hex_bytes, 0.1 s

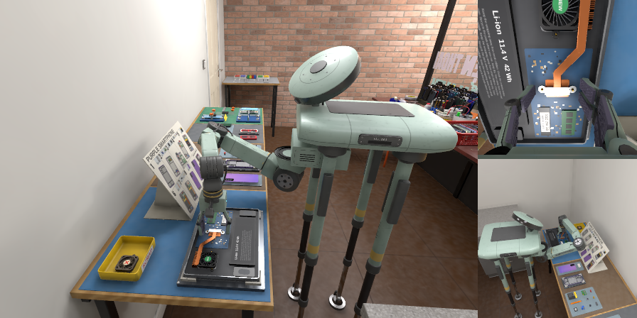R -83 620 692, 0 100 0, -100 0 7, 77. Base. Camera 651, 0 45 89, 100 0 0

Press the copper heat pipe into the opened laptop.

8007FF8048008008005C1800800800
